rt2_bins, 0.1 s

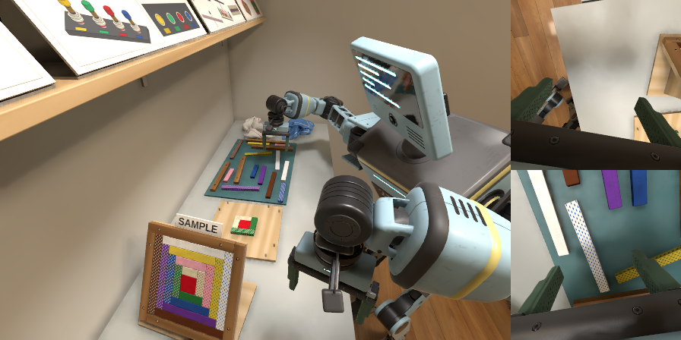R 301 -557 89, 1 0 -100, 84 -54 1, 92. L 580 210 226, 0 -1 -100, 60 -80 0, 110. Base. Camera 779 404 666, -30 -78 -55, -92 38 -3

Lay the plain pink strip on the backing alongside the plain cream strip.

0 113 110 127 128 128 128 42 128 128 128 128 128 128 0 128 128 128
